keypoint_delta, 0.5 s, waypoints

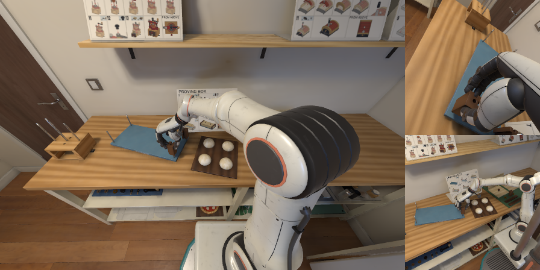R -172 549 486, 1 100 1, -96 1 30, 30, tips 22 40 176, 34 91 178, 10 91 177, -15 61 80, -31 59 72. Base. Head 0 44. Camera 1563, 0 69 72, 100 0 0

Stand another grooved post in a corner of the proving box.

R502547499484501504512500496t501508498i499496499m500496499r500500500l501500500 B500500500
